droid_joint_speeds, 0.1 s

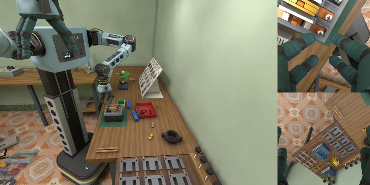R joints 135 61 -99 100 -62 115 144, 400 -299 507, 0 0 -100, 18 98 0, 112, tips 19 -66 131, 19 66 131, -19 66 132, -19 -66 131. L joints 86 20 -115 119 -107 68 -22, 307 23 112, 1 -1 -100, -57 -82 0, 19, tips 19 16 131, 19 -19 131, -19 -15 131, -19 16 131. Torso joints 791. Base. Camera 806 -546 582, -36 80 -48, 90 43 3

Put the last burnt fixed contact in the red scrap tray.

[0.00, 0.00, 0.00, -0.01, 0.00, 0.00, 0.00, 0.00, 0.000, 0.000, 0.000, 0.000, 0.000, 0.000, 0.000, 0.000, 0.000, 0.000, 0.000, 0.000, -0.14, -0.22, 0.21, -0.06, 0.00, 0.19, 1.35, 0.86, 0.000, 0.000, 0.000, 0.000, 0.000, 0.000, 0.000, 0.000, 0.000, 0.000, 0.000, 0.000, -0.001, 0.000, 0.000, 0.00]
